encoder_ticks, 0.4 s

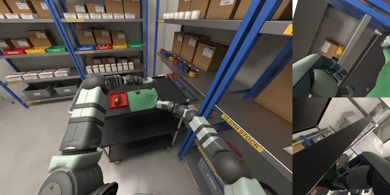R joints 77 -10 102 38 20 -26 155, 627 254 901, 74 66 -15, -67 74 -8, 0, tips 12 33 106, 19 42 106, 5 41 107, -11 38 102. L joints 123 31 -9 60 -51 -11 -43, 689 333 948, 51 -19 -84, -64 57 -51, 25, tips 13 -21 104, 17 -58 105, 3 -58 105, -11 -58 102. Torso joints 615. Head 32 39. Camera 128 47 1359, 66 41 -63, 52 -85 0
2929,1930,3204,2482,2275,1749,3814,0,12,33,106,19,42,106,5,41,107,-11,38,102,3446,2401,1951,2731,1464,1925,1555,25,13,-21,104,17,-58,105,3,-58,105,-11,-58,102,615,2407,2491

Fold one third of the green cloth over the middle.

2929,1931,3204,2483,2275,1749,3814,0,15,59,95,16,29,100,4,33,102,-11,39,102,3446,2292,1896,2683,1627,1911,1588,25,13,-21,104,17,-58,105,3,-58,105,-11,-58,102,615,2407,2491
